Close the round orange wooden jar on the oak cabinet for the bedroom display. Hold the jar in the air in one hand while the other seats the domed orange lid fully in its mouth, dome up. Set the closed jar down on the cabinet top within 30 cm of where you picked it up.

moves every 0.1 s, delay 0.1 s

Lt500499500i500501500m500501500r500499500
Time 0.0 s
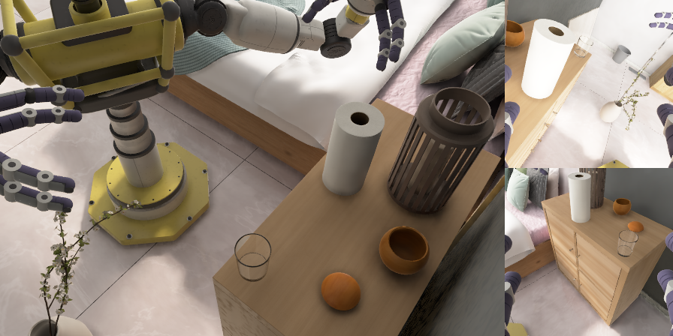C552 R407655382592537516518498402202t529383735i529616735m471616735r471384735e278729377 L559662483456531416414457529202t529617735i529383734m471383734r471617734e574744596

L499500497499500500500t500488500i500512500m500512500r500488500
L498501492497500500500i500512500m500512500r500488500
L497500482493500500500t500489500i500511500m500511500r500489500
L495498472489500500500t500494500i500511500m500511500r500489500
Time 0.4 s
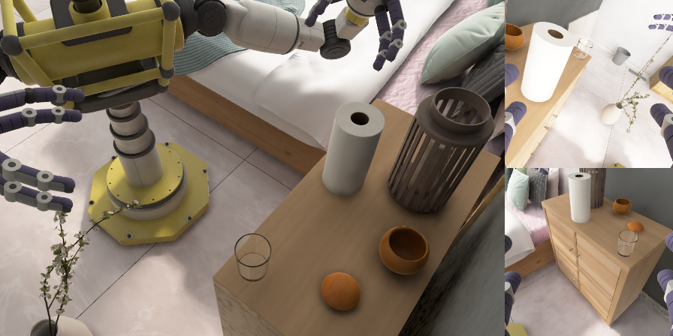C552 R407655382592537516518498402202t529383735i529616735m471616735r471384735e278729377 L559662481456528415414458530185t529606735i529395735m471395735r471605735e574746595

L494494462487499500500t500495500i500511500m500511500r500489500
L493488455487498500500t500495500i500511500m500511500r500489500
L494483452488498500500t500493500i500511500m500511500r500489500
L494480451490497500500t500492500i500511500m500511500r500489500
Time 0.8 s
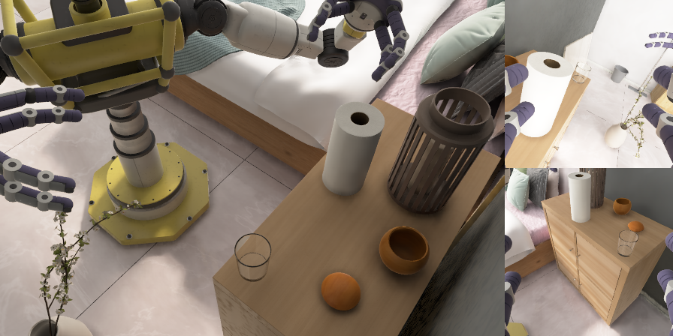C552 R407655382591537516518498402202t529383735i529616735m471616735r471384735e278729377 L556658463457515411414465536166t529598735i529407735m471407735r471593735e573751589

L496480450493496500500t500492500i500511500m500511500r500489500
L496479451496495500500t500492500i500511500m500511500r500489500
L496483456498495500500t500491500i500512500m500512500r500488500
L496488463500495500500t500491500i500512500m500512500r500488500
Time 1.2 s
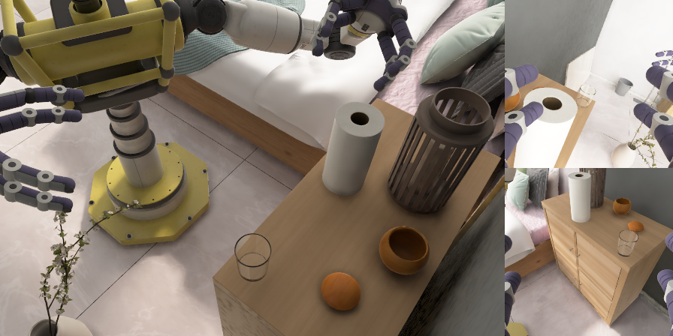C552 R407655382591537516518498402202t529383735i529616735m471616735r471384735e278729377 L554649442460510409412467535141t529588735i529421735m471421735r471579735e577740586

L497491469501494500500t500491500i500511500m500511500r500489500
L498492471501494500500t500491500i500505500m500505500r500495500e507463507
L498495477501496500500t500490500i500504500m500504500r500496500e504465512
L500498482501496500500t500490500e503476504
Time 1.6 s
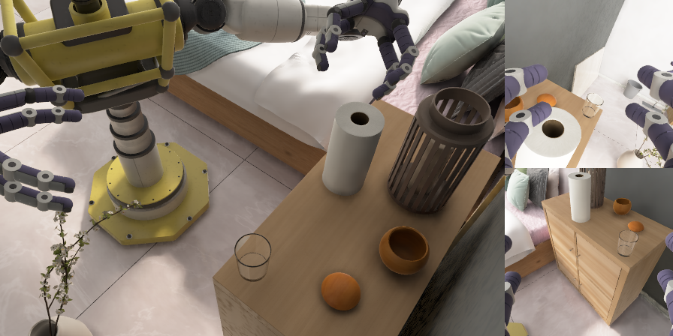C552 R407655382591537516518498402202t529383735i529616735m471616735r471384735e278729377 L552646428466514407410467528119t529576735i529432735m471432735r471568735e582722588

L499497484501496500500t500501500i500503500m500503500r500497500e503491490
L499500482502496499500t500494500i500514499m500514499r500486499e503501479
L498499482502497499500t500499500i500501500m500501500r500499500e503504472
L497499482502497500500t500489499i500511499m500511499r500489499e503506469
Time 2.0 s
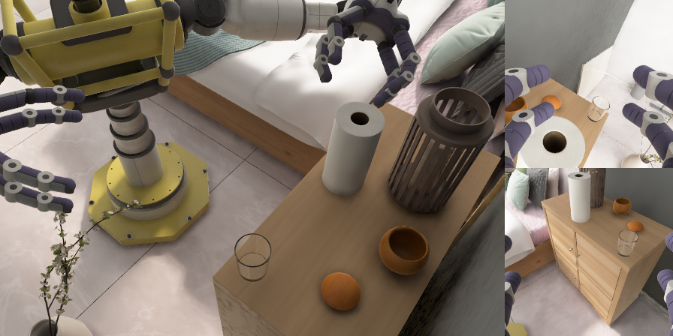C552 R407655382592537516518498402202t529383735i529616735m471616735r471384735e278729377 L552646421470517406408467523104t529569735i529440734m471440734r471560734e583716583

L497503475505495500500t500498499i500493500m500493500r500507500e503507455
L497503469506493499500t500499500e501508441
L495502465507492498500e498505434
L494507461509491498500e496494437
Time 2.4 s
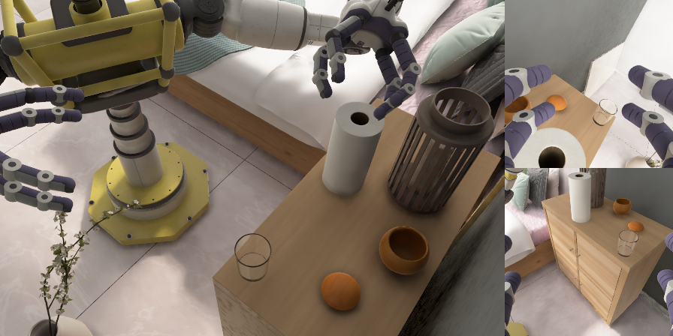C552 R407655382591537516518498402202t529383735i529616735m471616735r471384735e278729377 L551647409477525406407466514104t529566734i529436734m471436734r471564734e584719564

L493510458511490498500e495484443
L492514456512488498500
L492518454513487497500
L492521455513486497500
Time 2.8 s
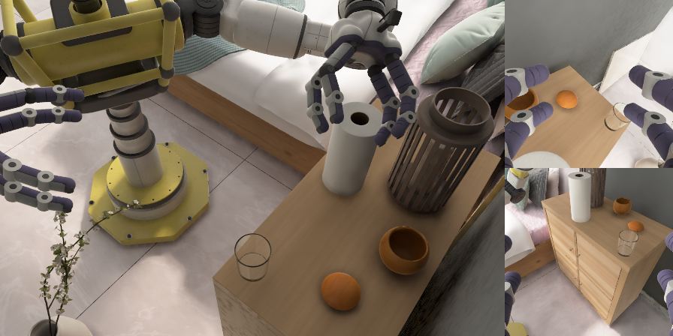C552 R407655382591537516518498402202t529383735i529616735m471616735r471384735e278729377 L548655389494543410405469491106t529566735i529434734m471434734r471566734e580711532

L491522458513486497500
L491524459513485497500e482473450
L491525459513486496500e480473453
L492526461512486496500
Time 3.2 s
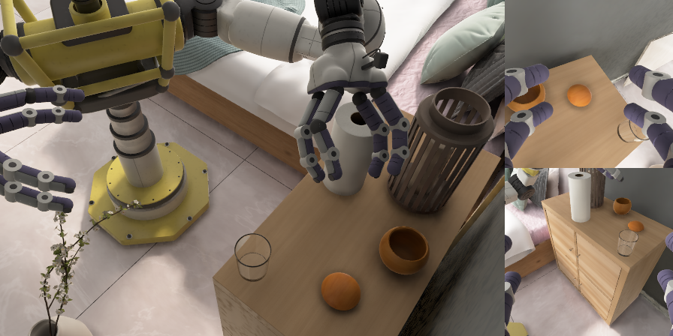C552 R407655382591537516518498402202t529383735i529616735m471616735r471384735e278729377 L545666371513560421408477467106t529566735i529434734m471434734r471566734e572700510

L492528462512486496500
L492531462512485496500
L491530463512486496500
L492528466510487496500
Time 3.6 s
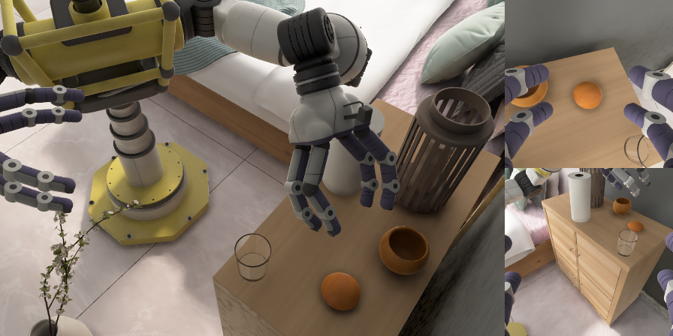C552 R407655382591537516518498402202t529383735i529616735m471616735r471384735e278729377 L543677357529571436416487448106t529566735i529434734m471434734r471566734e562693494

L493526470509488496500
L494521476506491496500e477485476
L496515484503494497500e487487488
L499508492501497498500e494492495
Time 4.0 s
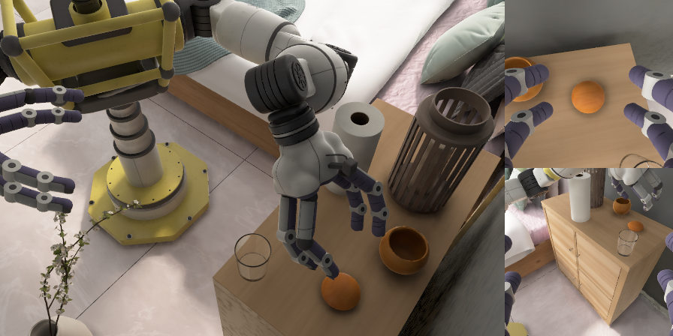C552 R407655382591537516518498402202t529383735i529616735m471616735r471384735e278729377 L540687346542577451425499434106t529566735i529434734m471434734r471566734e549686478

Le500499500
hold
L501501500
hold
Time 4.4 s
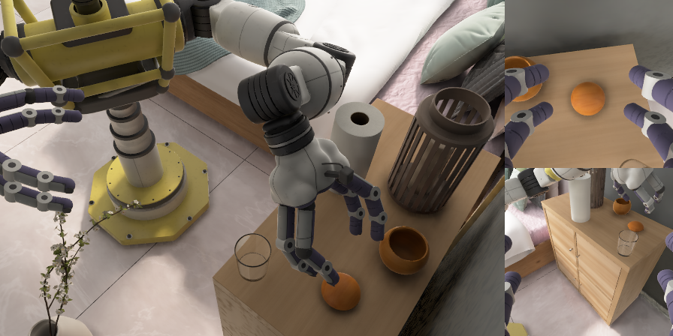C552 R407655382592537516518498402202t529383735i529616735m471616735r471384735e278730377 L540689345543577452426501433106t529566735i529434734m471434734r471566734e547684477

Le503491505
Le506480510
L500499500e506475513
Le505475512
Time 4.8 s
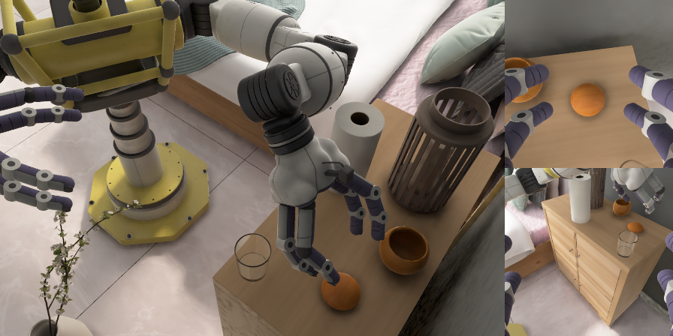C552 R406655383592537516518497402202t529383735i529616735m471616735r471384735e278729378 L540688345544576452426501433106t529566735i529434734m471434734r471566734e548680479

Le504471513
Le503471513
Le503471515
Le501472513
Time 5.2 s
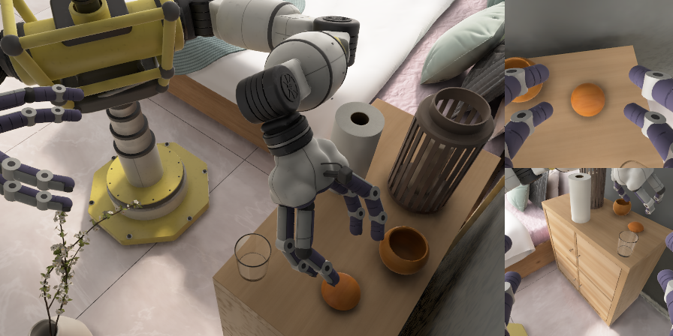C552 R407655382592537516518498402202t529383735i529616735m471616735r471384735e278729377 L540689345544576452426501433106t529566735i529434734m471434734r471566734e549669484

Le499470513
Le498471513
Le497472513
Le495472512
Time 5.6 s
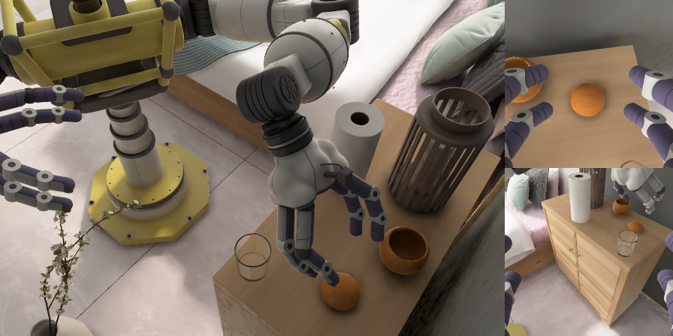C552 R407655382592537516518498402202t529383735i529616735m471616735r471384735e278730377 L540689345544576452426501433106t529566735i529434734m471434734r471566734e549656489

Le493472510
Le492472510
Le491472510
Le489473509
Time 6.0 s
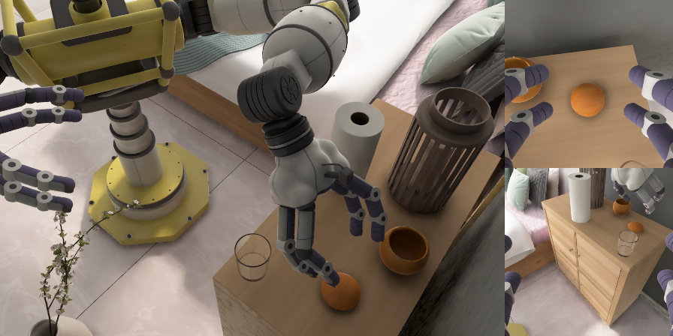C552 R407655382592537516518498402202t529383735i529616735m471616735r471384735e278730377 L540689345544576452426501433106t529566735i529434734m471434734r471566734e546644493

Le487472509
Le486473509
Le484473508
Le483474507
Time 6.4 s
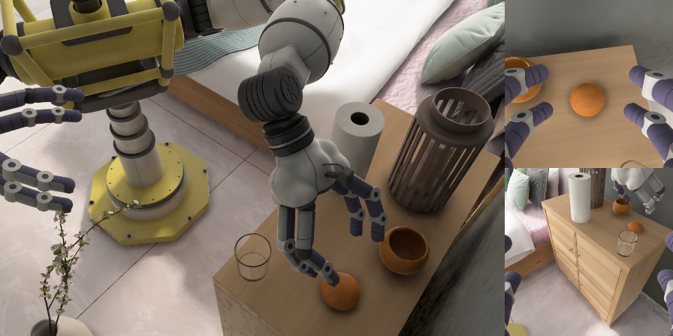C552 R407655382592537516518498402202t529383735i529616735m471616735r471384735e278730377 L540689345544576452426500433106t529566735i529434734m471434734r471566734e540632497

Le482475506
Le483478505
L500499501
hold
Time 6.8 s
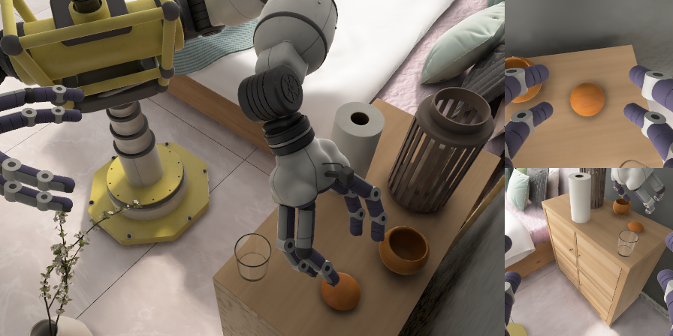C552 R407655382592537516518498402202t529383735i529616735m471616735r471384735e278730377 L540689345543576452426500433106t529566735i529434734m471434734r471566734e533622499

hold
hold
Lt500501500i500499500m500499500r500501500
L501505499
L502512498500502500500e510511499
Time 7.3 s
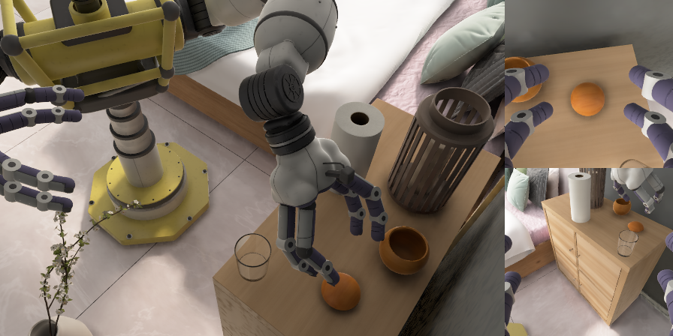C552 R407655382592537516518498402202t529383735i529616735m471616735r471384735e278729377 L540689345543576452425500433106t529566735i529434734m471434734r471566734e532621500

L504522497500503500500e518520499
L507530496500504500500
L509538494500506500500
L508540494499506500500
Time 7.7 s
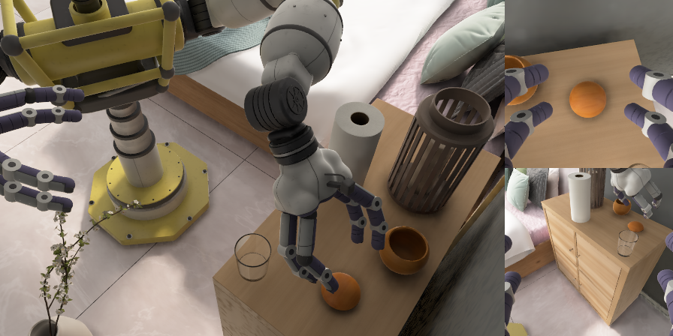C552 R407655382592537516518498402202t529383735i529616735m471616735r471384735e278730377 L542697344541577451423501436108t529567735i529433734m471434734r471566734e538628499

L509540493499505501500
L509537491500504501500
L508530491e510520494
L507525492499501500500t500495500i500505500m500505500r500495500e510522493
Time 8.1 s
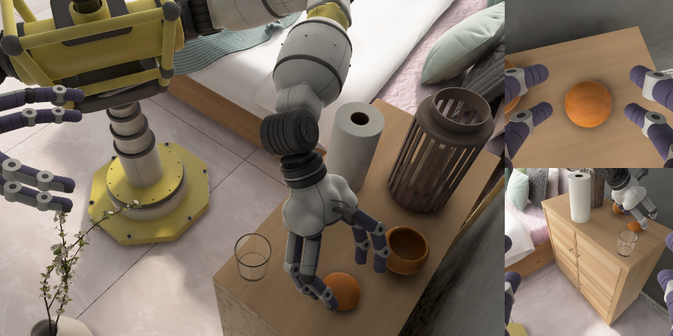C552 R407655382592537516518498402202t529383735i529616735m471616735r471384735e278729377 L546716340537577448418500442108t529567735i529433734m471433734r471566734e544638496

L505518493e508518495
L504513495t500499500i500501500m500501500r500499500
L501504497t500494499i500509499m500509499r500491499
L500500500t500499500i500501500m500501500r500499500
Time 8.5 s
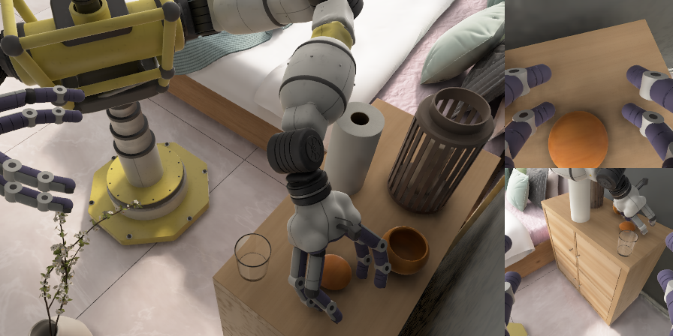C552 R407655382592537516518498402202t529383735i529616735m471616735r471384735e278729377 L548723337537577447418500443100t529563735i529437734m471437734r471563734e546643495

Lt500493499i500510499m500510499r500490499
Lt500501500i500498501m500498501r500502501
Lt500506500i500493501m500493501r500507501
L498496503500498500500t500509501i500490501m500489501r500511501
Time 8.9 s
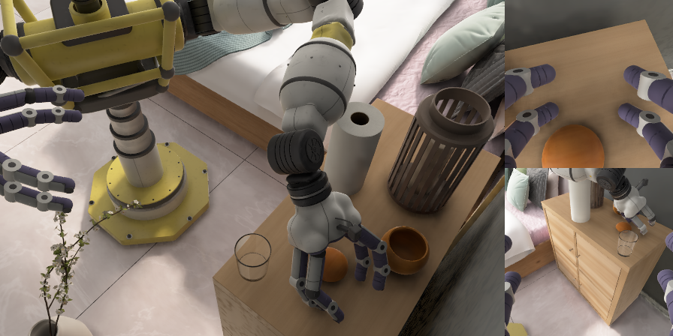C552 R407655382592537516518498402202t529383735i529616735m471616735r471384735e278730377 L548723337537576447418500443089t529558734i529444734m471443734r471556734e546644495

L495493507500496500500i500493500
L493490513500493500500m500497500
L494491518501489500500r500501500
L495496521501486500500
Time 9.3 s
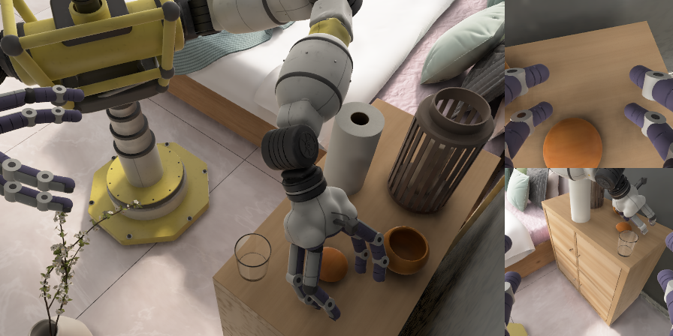C552 R407655382592537516518498402202t529383735i529616735m471616735r471384735e278730377 L546720340540576449421499438107t529567735i529434735m471433735r471567735e545641496

L496502522501484500500
L498507521501485499500
L498510517501488499500t500495500i500505500m500505500r500495500
L496511512502492500500
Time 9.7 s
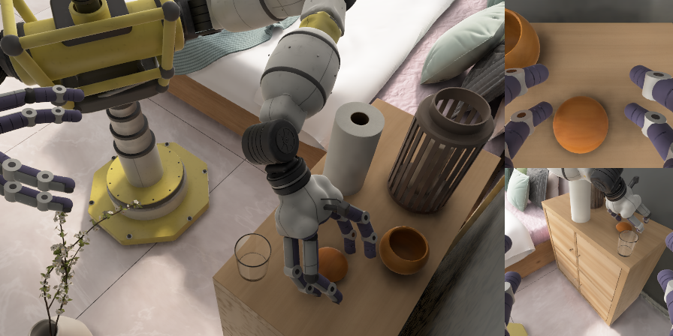C552 R407655382592537516518498402202t529383735i529616735m471616735r471384735e278730377 L545720350550576458436499423108t529567735i529433735m471433735r471567735e542637495

L497509508502494500500
L498505504t500494499i500509499m500509499r500491499
Lt500487498i500518498m500518498r500482498
Lt500500499i500499500m500499500r500499500
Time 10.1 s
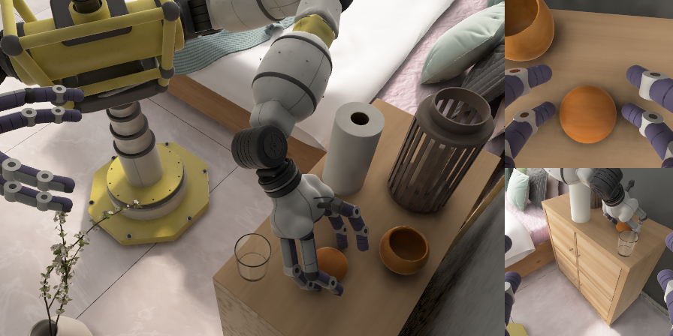C552 R407655382592537516518498402202t529383735i529616735m471616735r471384735e278729377 L544723354554576463444500417097t529561735i529439734m471439735r471562735e540636493

Lt500505501r500505501
Lm500488501r500510501
Lm500491501r500509501
L501503499500500500500t500493500i500507500m500505501r500496501
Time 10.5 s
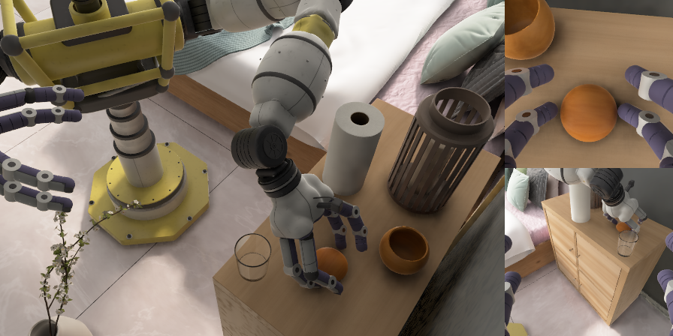C552 R407655382592537516518498402202t529383735i529616735m471616735r471384735e278730377 L544723354553576464444500417096t529561735i529440734m471440734r471557734e540636493

Lt500488499i500512500m500511500r500489500
Lt500488500i500512500m500512500r500488500
Lt500490500i500511500m500512500r500489500
Lt500495500i500505500m500505500r500495500
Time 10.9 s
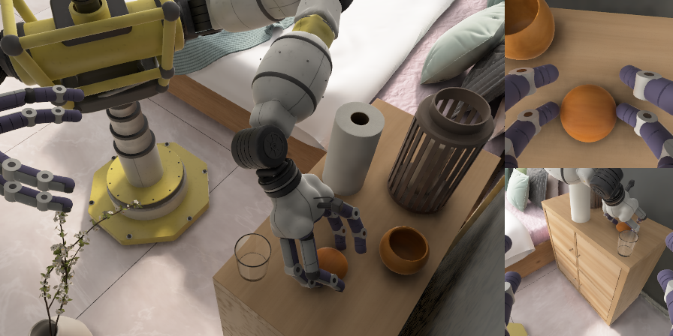C552 R407655382592537516518498402202t529383735i529616735m471616735r471384735e278730377 L544723354553577464444500417077t529551734i529449734m471445735r471552735e539636493

Lt500499500i500501500m500502500r500498500
Lt500495499i500507499m500510498r500490498
Lt500487496i500519495m500522495r500478495
Lt500479494i500531491m500535491r500465491
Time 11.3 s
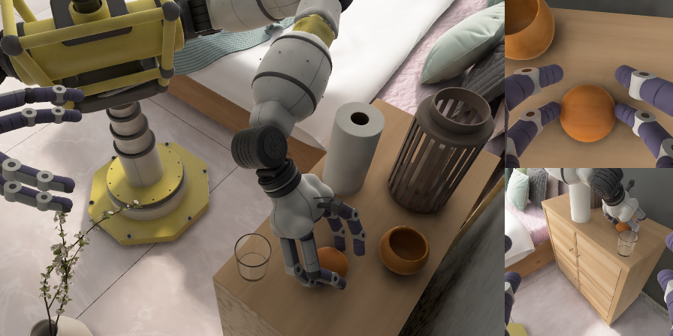C552 R407655382592537516518498402202t529383735i529616735m471616735r471384735e278730377 L544723354553577464444500417063t529544734i529456734m471447735r471550735e539636493

Li500524492r500467491
Lt500511503i500485504m500508500r500495500
Lm500509500r500494500
Lm500511500r500493500
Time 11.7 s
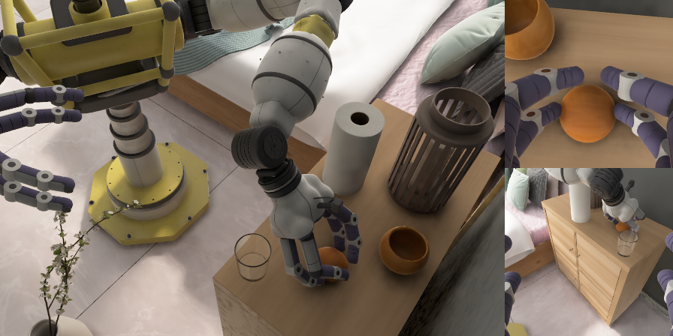C552 R407655382592537516518498402202t529383735i529616735m471616735r471384735e278730377 L544723354553576464444500417025t529529730i529478728m471448734r471549734e540636493

Li500491502m500512500r500491500
Lt500501501m500513499r500490499
Lm500514499r500488499
Lm500516498r500487498
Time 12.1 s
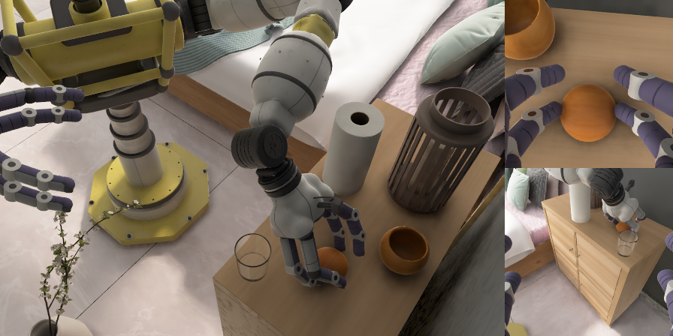C552 R407655382592537516518498402202t529383735i529616735m471616735r471384735e278730377 L544723354553577464444500417064t529545735i529455734m471449736r471551735e539636493

L501500499m500517497r500486498e498497500
L501495499m500518497r500485498
L501490500m500518496r500484497
L500488500m500519496r500482497
L500493500m500520496r500481497
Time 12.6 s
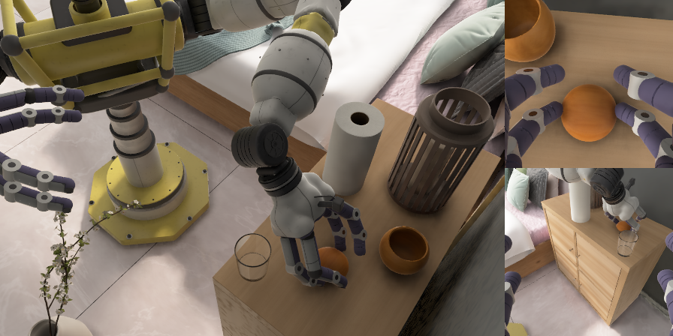C552 R407655382592537516518498402202t529383735i529616735m471616735r471384735e278729377 L544721354553577464444500417064t529545735i529455734m471450736r471551736e539635493

Lm500521495r500480496
Lr500478496
Lm500522495r500477495
L499499499m500523494r500476495
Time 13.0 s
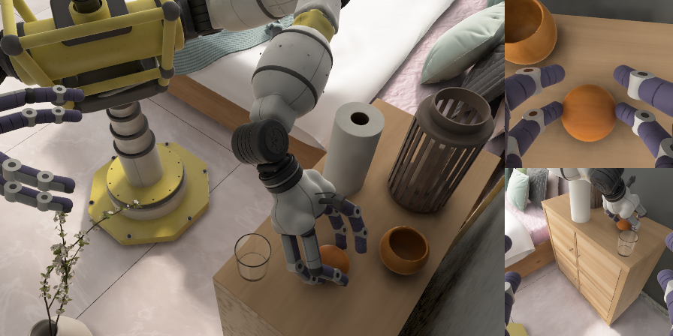C552 R407655382592537516518498402202t529383735i529616735m471616735r471384735e278729377 L544719354553577464444500417064t529545735i529455734m471450736r471551736e539634494

L496500497m500524494r500475494
L493501493m500525494r500474494
L487500487500501500500m500525493r500473493
L481498481m500526493r500472493
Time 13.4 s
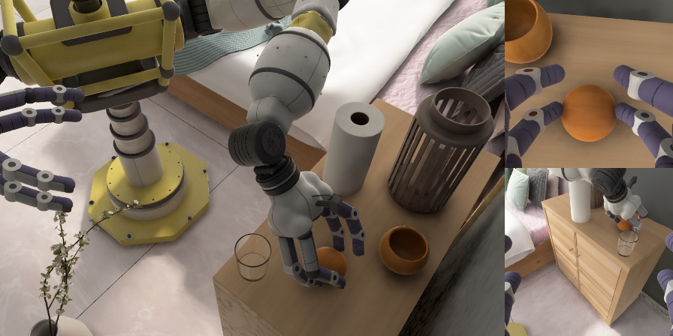C552 R407655382592537516518498402202t529383735i529616735m471616735r471384735e278729377 L541719351553577464443500418064t529545735i529455734m471451736r471551736e536635491

L474497476500502500500m500527493r500470493
L469497471500503500500m500528492r500470492e475502475
L470500471500503499500m500529492r500469492e474502477
L474501475499503499500m500530492r500468491
